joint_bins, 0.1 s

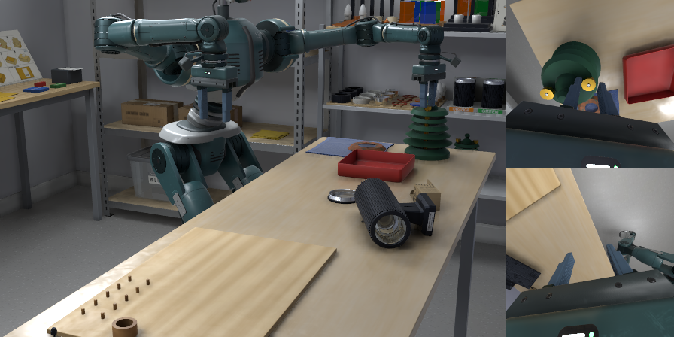R joints 131 67 -124 94 -75 94 103, 443 -408 989, 0 0 -100, -99 -17 0, 61. L joints 102 51 -101 69 98 -90 -168, 551 384 931, 2 -1 -100, -10 -100 1, 30. Torso joints 314. Base. Camera 1692 -1502 1311, -69 67 -27, 70 71 -1

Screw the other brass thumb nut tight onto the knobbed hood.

128 128 128 128 128 128 128 141 128 128 128 128 128 127 128 91 128 128 128 128
